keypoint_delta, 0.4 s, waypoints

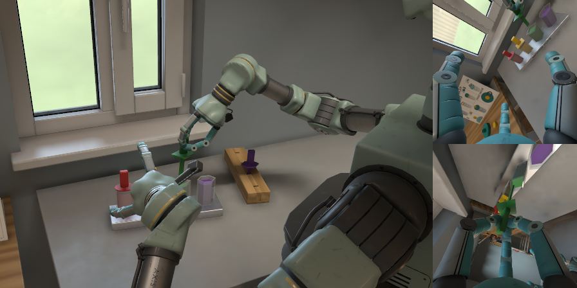R -53 540 1026, -57 81 -17, 29 0 -96, 5, tips 0 -15 145, 5 6 143, -5 7 142. L -115 503 762, -29 37 88, 90 43 11, 142, tips 0 82 147, 71 -41 147, -71 -41 147. Base. Camera 759, 3 46 89, 100 -6 0

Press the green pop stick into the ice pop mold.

R496502492489500537511500463t500536472i464476458m533477462 L501500501499500499500500499 B500500500
